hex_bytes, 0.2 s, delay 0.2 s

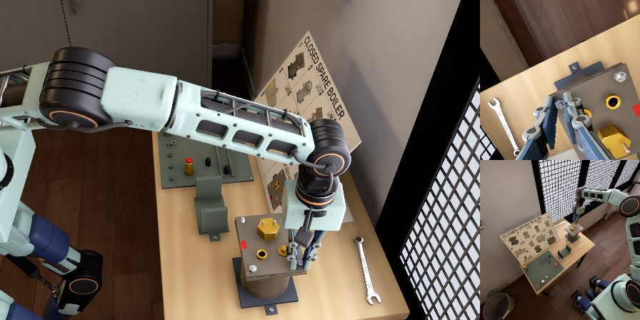R 151 799 554, 0 100 0, -100 0 2, 12. Base. Camera 1735, 3 70 71, 100 -5 0

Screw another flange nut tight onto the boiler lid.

8008008007FE7FFBAFFFF800800800
